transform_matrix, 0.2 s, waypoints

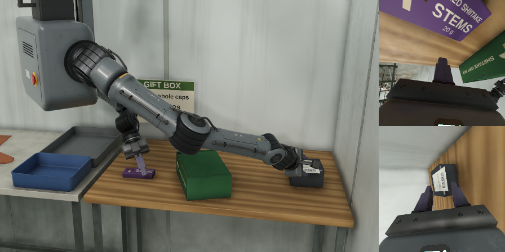R 714 -456 115, 83 30 -47, -32 -42 -85, 46. L 266 -83 51, 4 -61 -79, 92 -28 26, 0. Base. Camera -416 -1484 766, 50 80 -32, 85 -53 1
right matrix: 0.456 -0.319 0.831 0.714 -0.853 -0.424 0.305 -0.456 0.255 -0.847 -0.465 0.115; gripper: 0.046
left matrix: 0.380 0.924 0.036 0.266 0.740 -0.280 -0.612 -0.083 -0.555 0.259 -0.790 0.051; gripper: 0.000
base: 0.000 0.000 0.000

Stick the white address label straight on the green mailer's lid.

right matrix: 0.459 -0.327 0.826 0.736 -0.854 -0.418 0.310 -0.447 0.244 -0.848 -0.471 0.104
left matrix: 0.380 0.924 0.036 0.266 0.740 -0.280 -0.611 -0.083 -0.555 0.259 -0.790 0.051
